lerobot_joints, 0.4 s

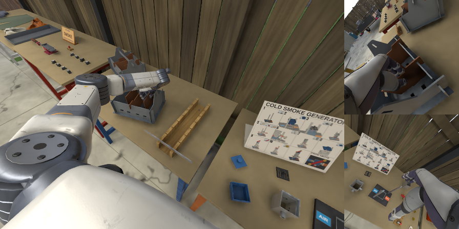R joints -43 80 89 118 93 -98 18, 363 -468 508, 0 0 -100, 100 0 0, 96, tips 15 -12 123, 21 106 124, 4 106 125, -13 107 122, -28 104 102. L joints 63 49 -81 65 41 -88 118, 587 521 111, 1 6 -100, 8 -100 -6, 0, tips 16 -39 125, 22 -55 126, 4 -53 125, -13 -51 122, -27 -51 109. Torso joints 810. Head 33 50. Camera 114 42 717, 54 35 -77, 54 -84 0
{"right_j1.pos": -43.3, "right_j2.pos": 79.6, "right_j3.pos": 89.0, "right_j4.pos": 118.4, "right_j5.pos": 92.6, "right_j6.pos": -98.3, "right_j7.pos": 18.3, "right_grip.pos": 100, "right_thumb_x.pos": 14.9, "right_thumb_y.pos": -12.0, "right_thumb_z.pos": 123.1, "right_index_x.pos": 21.1, "right_index_y.pos": 105.6, "right_index_z.pos": 124.2, "right_middle_x.pos": 3.9, "right_middle_y.pos": 106.3, "right_middle_z.pos": 125.3, "right_ring_x.pos": -12.6, "right_ring_y.pos": 106.7, "right_ring_z.pos": 121.6, "right_little_x.pos": -28.1, "right_little_y.pos": 104.4, "right_little_z.pos": 102.2, "left_j1.pos": 62.6, "left_j2.pos": 49.1, "left_j3.pos": -81.0, "left_j4.pos": 64.7, "left_j5.pos": 41.2, "left_j6.pos": -88.0, "left_j7.pos": 118.0, "left_grip.pos": 0, "left_thumb_x.pos": 15.7, "left_thumb_y.pos": -39.1, "left_thumb_z.pos": 124.7, "left_index_x.pos": 21.5, "left_index_y.pos": -55.0, "left_index_z.pos": 125.9, "left_middle_x.pos": 4.1, "left_middle_y.pos": -53.4, "left_middle_z.pos": 125.3, "left_ring_x.pos": -13.2, "left_ring_y.pos": -50.8, "left_ring_z.pos": 121.7, "left_little_x.pos": -27.4, "left_little_y.pos": -51.1, "left_little_z.pos": 108.8, "t1.pos": 810.2, "pan.pos": 32.9, "tilt.pos": 50.0}

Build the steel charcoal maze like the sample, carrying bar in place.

{"right_j1.pos": -43.3, "right_j2.pos": 79.6, "right_j3.pos": 89.0, "right_j4.pos": 118.4, "right_j5.pos": 92.6, "right_j6.pos": -98.3, "right_j7.pos": 18.2, "right_grip.pos": 100, "right_thumb_x.pos": 14.9, "right_thumb_y.pos": -12.0, "right_thumb_z.pos": 123.1, "right_index_x.pos": 21.1, "right_index_y.pos": 105.6, "right_index_z.pos": 124.3, "right_middle_x.pos": 3.9, "right_middle_y.pos": 106.3, "right_middle_z.pos": 125.3, "right_ring_x.pos": -12.6, "right_ring_y.pos": 106.7, "right_ring_z.pos": 121.6, "right_little_x.pos": -28.2, "right_little_y.pos": 104.3, "right_little_z.pos": 102.2, "left_j1.pos": 62.6, "left_j2.pos": 49.1, "left_j3.pos": -81.0, "left_j4.pos": 64.8, "left_j5.pos": 41.3, "left_j6.pos": -88.1, "left_j7.pos": 118.0, "left_grip.pos": 19, "left_thumb_x.pos": 14.7, "left_thumb_y.pos": -29.7, "left_thumb_z.pos": 124.7, "left_index_x.pos": 21.5, "left_index_y.pos": -63.9, "left_index_z.pos": 125.7, "left_middle_x.pos": 4.1, "left_middle_y.pos": -63.5, "left_middle_z.pos": 125.1, "left_ring_x.pos": -13.1, "left_ring_y.pos": -63.4, "left_ring_z.pos": 121.5, "left_little_x.pos": -27.8, "left_little_y.pos": -63.8, "left_little_z.pos": 108.8, "t1.pos": 810.2, "pan.pos": 32.9, "tilt.pos": 50.0}
